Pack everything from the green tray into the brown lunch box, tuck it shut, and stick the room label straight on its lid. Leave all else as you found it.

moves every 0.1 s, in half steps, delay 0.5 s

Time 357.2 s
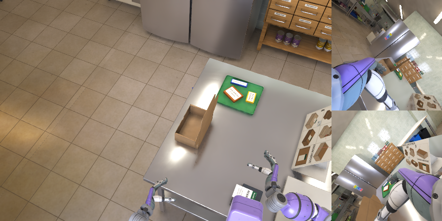C555 R601844421440516578580514558096t515488623i521606624m504606625r487607622e672871357 L495884399593513533535485408096t515512623i521394624m504394625r487393622e449934315

hold
R500496500 L500494500
R501484498e493498512 L500484500e497482497
R499466497e490490518 L499468497e498466495
R499454497e489478517 L501454498e496454494
R501446498502500501500e488470512 L500446500e492446499
R500442500e489464511 L500442500502500501500e491444501
R500448500e491462507 L500448500e494450500
R500452500e491462505 L500454500e496454498
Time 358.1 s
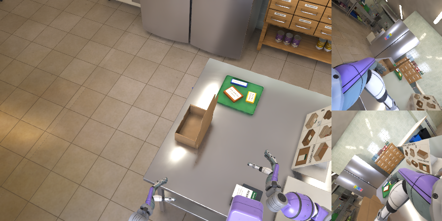C555 R601841421440516578580514559096t515488623i521606624m504606625r487607622e671871358 L495881399593513533535485408096t515512623i521394624m504394625r487393622e449933315

R500456500e495464502 L500458500e499456497
R500458500e496464500 L500458500e499456497
R500458500e496462500 L500456500e499454497
R499460502e496464498 L500458500e500454496
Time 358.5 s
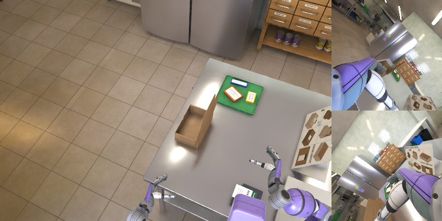C555 R601831420440515578580514559096t515488623i521606624m504606625r487607622e669864361 L495871399593513533535486407096t515512623i521394624m504394625r487393622e447921314

R499470502e497470497 L499470502e505464493
R500484504498500499500e498482499 L499484502498500499500e505476493
R500498504e497496501 L501496503
hold
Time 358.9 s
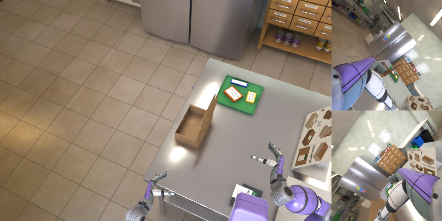C555 R601820420440515578580514559096t515488623i521606624m504606625r487607622e667857361 L495860399593513533535486407096t515512623i521394624m504394625r487393622e447912314

hold
hold
hold
Lt500501500i500499500
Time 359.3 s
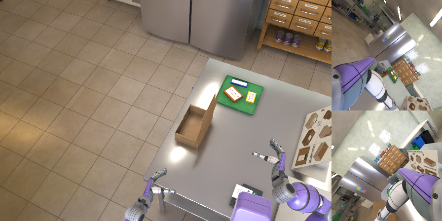C555 R601815421440516578580514559096t515488623i521606624m504606625r487607622e667850361 L495855399593513533535485407096t515512623i521394624m504394625r487393622e447904313

L500500500t500506498i500493497m500496498r500499499
Lt500514493i500485492m500489494r500492496
Lt502520487i500479486m500483489r500484490
Lt502518486i500481485m500484488r500482488
Lt497511490r500489491
Lt498504495m500492493r500493494
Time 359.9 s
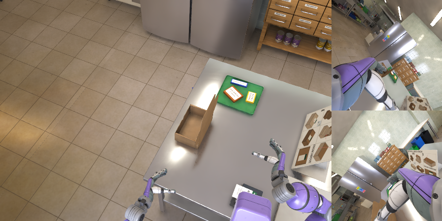C555 R601815421440516578580514559096t515488623i521606624m504606625r487607622e667851361 L495855399593513533535485407096t515512623i521394624m504394625r487393622e447904313

Lt499501498r500494495
hold
L501504503500502504500t500495505i500506505m500505504r500505504
L506516507504506512500t500491508m500506506r500506505
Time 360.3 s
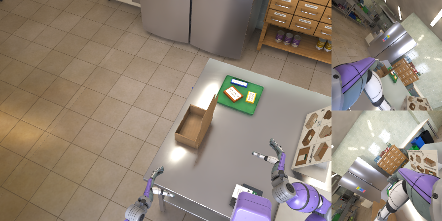C555 R601815421440516578580514559096t515488623i521606624m504606625r487607622e667851361 L495855399593513533535485407096t517534609i521373610m504376613r487376611e448904313

L510528513506512522500t500494506m500505504r500506505
L513536516508516527500i500505504m500505504r500505504
L512538518507516529500t500499500m500504503
L514540519507516531500t500499501i500503503
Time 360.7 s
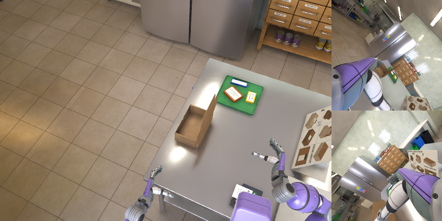C555 R601815421440516578580514559096t515488623i521606624m504606625r487607622e667851361 L495855399593513533535485407096t515536606i521370607m504370608r487370605e448904313

L513536516507516529500t500498501
L510528513506512522500t500498501
L508518508505508515500t500497501i500504502m500502501
L503508503t500500499i500501500m500500501
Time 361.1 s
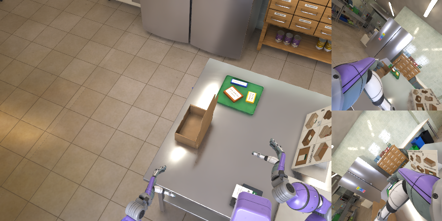C555 R601815421440516578580514559096t515488623i521606624m504606625r487607622e667851361 L497862402593528525528495404096t515529613i521378614m504377615r487378612e447902314

L500502500t500501500
Lt500501500i500498499
hold
hold
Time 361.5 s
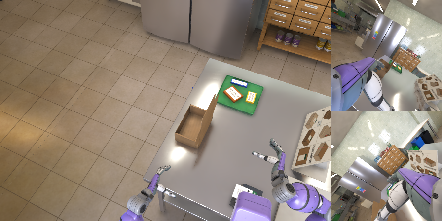C555 R601815421440516578580514559096t515488623i521606624m504606625r487607622e667851361 L499869405588543517518503402096t515527615i521380616m504379616r487379613e445899316

B501502500
B502504500
B503506500
B503508500
B504510499
B505512499
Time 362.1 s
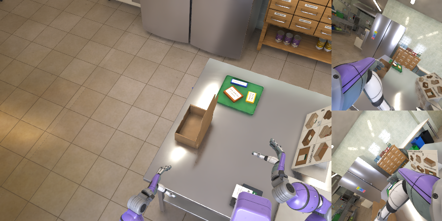C555 R601815421440516578580514559096t515488623i521606624m504606625r487607622e667851361 L500870405588545517517504402096t515526615i521380616m504379617r487379613e444898316

B507515499
B508517500
B508519499
B509520499
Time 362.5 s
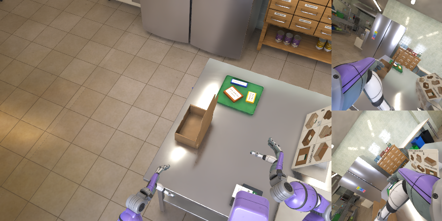C555 R599815422440516578580514559096t515488623i521606624m504606625r487607622e664851362 L497870406588545517517504402096t515526615i521380616m504379617r487379613e442898318

B510522499
B510524499
B511526499
B512528499
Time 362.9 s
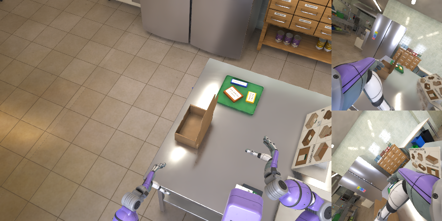C555 R593815425440516578580514558096t515488623i521606624m504606625r487607622e659851365 L492870409588545517517504402096t515526615i521380616m504379617r487379613e436898321

B513529499
B514530499
B515532499
B515534498
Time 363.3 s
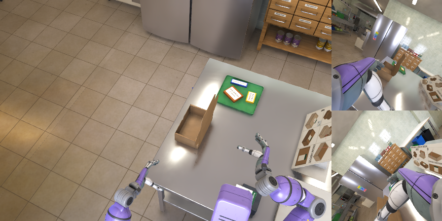C555 R585815429440516578580514558096t515488623i521606624m504606625r487607622e650851369 L483870413588545517517504401096t515526615i521380616m504379617r487379613e427898325

B515535498
B515536499
B516537499
B517538498
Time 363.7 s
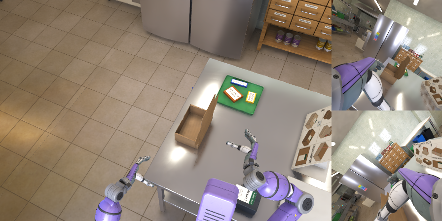C555 R573815435440516579580514558096t515488623i521606624m504606625r487607622e638851374 L471870419588545516516504401096t515526615i521380616m504379617r487379613e415898331

B517539498
B518540499
B518541499
B518541498
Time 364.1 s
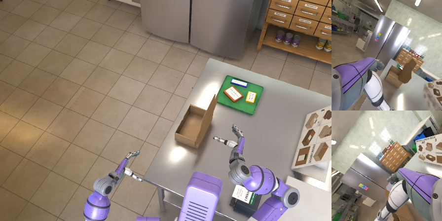C555 R559815441441516579580514558096t515488623i521606624m504606625r487607622e624851381 L457870426588545516516504401096t515526615i521380616m504379617r487379613e401898339

B518540498
B519541498
B518541498
B518543498
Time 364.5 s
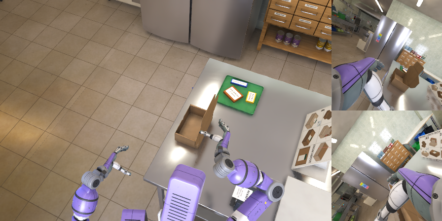C555 R546815448441516579581514557096t515488623i521606624m504606625r487607622e608851388 L444870434588545515515504401096t515526615i521380616m504379617r487379613e385898347

B519543498
B519542499
B518541499
B518541498
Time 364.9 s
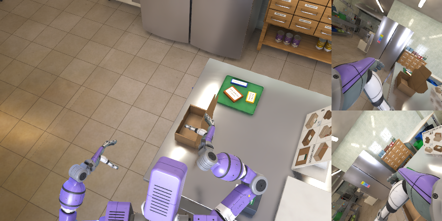C555 R527815457441516579581514557096t515488623i521606624m504606625r487607622e592851396 L426870443588545515515504401096t515526615i521380616m504379617r487379613e368898356

B518541498
B518541498
B517540499
B517538498
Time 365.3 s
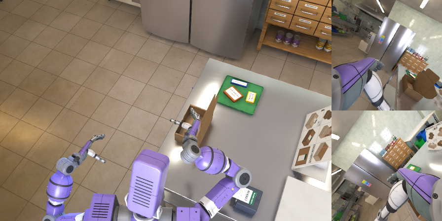C555 R512815465442516580581514556096t515488623i521606624m504606625r487607622e575851404 L411870451588545515514504401096t515526615i521380616m504379617r487379613e351898366

B517537498
B516536498
B515535499
B515534499
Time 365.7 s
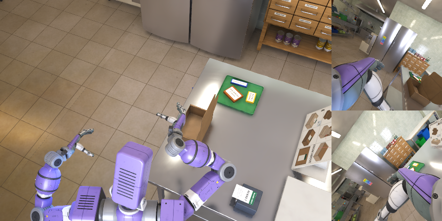C555 R494815474442516580582514556096t515488623i521606624m504606625r487607622e558851412 L392870461588545514514504401096t515526615i521380616m504379617r487379613e334898375

B515533499
B514532499
B513531499
B513530499
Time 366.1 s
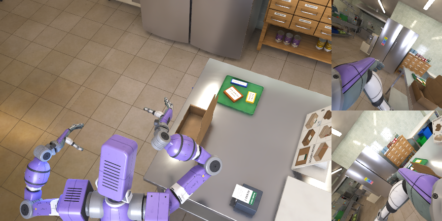C555 R481815481443516580582514556096t515488623i521606624m504606625r487607622e543851420 L379870469588545514513504401096t515526615i521380616m504379617r487379613e319898384

B512527498
B512525499
B511524499
B510522499
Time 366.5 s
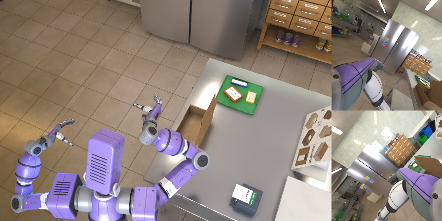C555 R466815489443516581582514555096t515488623i521606624m504606625r487607622e529851427 L364870477588545513513504401096t515526615i521380616m504379617r487379613e305898391

B509520499
B508518499
B507516499
B506514499
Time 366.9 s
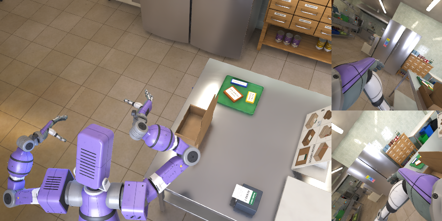C555 R455815495443516581582514555096t515488623i521606624m504606625r487607622e518851432 L353870483588545513513504401096t515526615i521380616m504379617r487379613e294898398

L500500500 B505512500
B504511500
B503508500
B503506500
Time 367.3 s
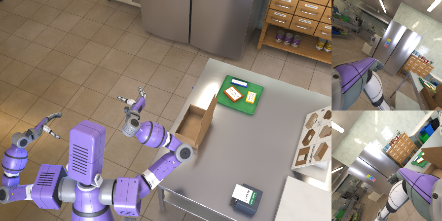C555 R447815499443516581582514555096t515488623i521606624m504606625r487607622e510851436 L345870488589545513512504401096t515526615i521380616m504379617r487379613e286898402

hold
B501502499
B503502496
B508504490
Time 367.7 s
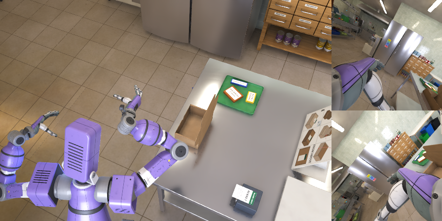C555 R442815502444516581583514555096t515488623i521606624m504606625r487607622e505851439 L340870491589545513512504401096t515526615i521380616m504379617r487379613e281898405

B515507483
B523510476
B529513470
B535515463
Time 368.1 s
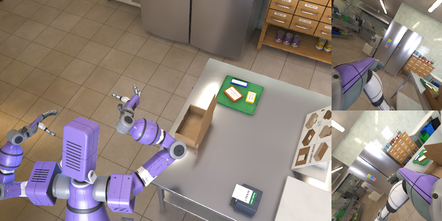C555 R440815503444516581583514555096t515488623i521606624m504606625r487607622e503851440 L338870492589545513512504401096t515526615i521380616m504379617r487379613e279898406

B540517456
B546519450
B550521445
B554523441
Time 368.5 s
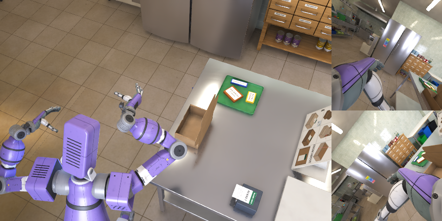C555 R444815506447516583585514551096t515488623i521606624m504606625r487607622e504851441 L341870499589545509508504400096t515526615i521380616m504379617r487379613e278898417

B558524437
B562525434
B565526431
B567527428
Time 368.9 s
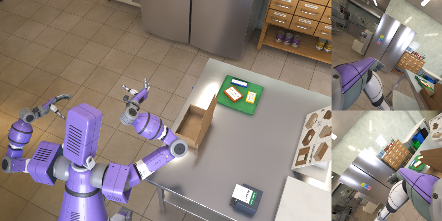C555 R454815516458516589591514540096t515488623i521606624m504606625r487607622e505851444 L352870522589545498495504400096t515526615i521380616m504379617r487379613e279898449

B568527426
B569527426
B569527426
B569527427
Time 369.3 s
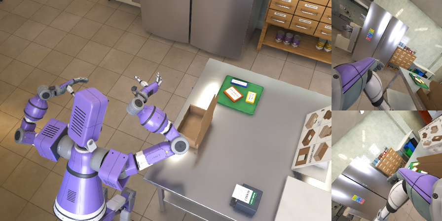C555 R471815528475516596596514523096t515488623i521606624m504606625r487607622e508851447 L371870553587545481477504403096t515526615i521380616m504379617r487379613e286898494

B567527428
B565526430
B564525431
B561524434
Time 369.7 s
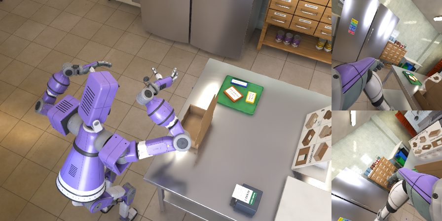C555 R493815538496516599599514501096t515488623i521606624m504606625r487607622e513851451 L402870584581545463457504410096t515526615i521380616m504379617r487379613e306898544

B556523439
B552522444
B546520450
B541518455
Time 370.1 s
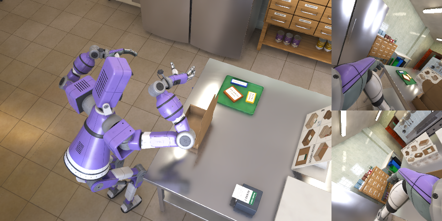C555 R517815543517516597597514480096t515488623i521606624m504606625r487607622e518851454 L437870607572545446439504421096t515526615i521380616m504379617r487379613e335898588

B537516460
B530513467
B524510473
B518508480
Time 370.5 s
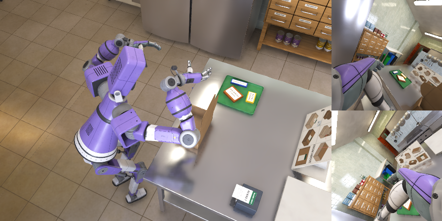C555 R539815543535516592592514463096t515488623i521606624m504606625r487607622e522851455 L472870621560545434425504434096t515526615i521380616m504379617r487379613e368898621

B512505487
B505503494
B502503496
B503506491
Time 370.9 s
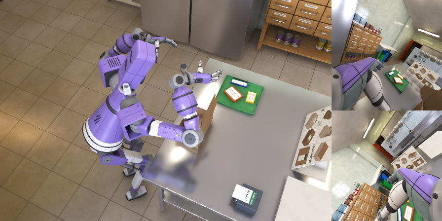C555 R553815541545516588587514452096t515488623i521606624m504606625r487607622e526851456 L495870626552545427418504443096t515526615i521380616m504379617r487379613e391898639

B507510483
B510515475
B513519468
B516523462
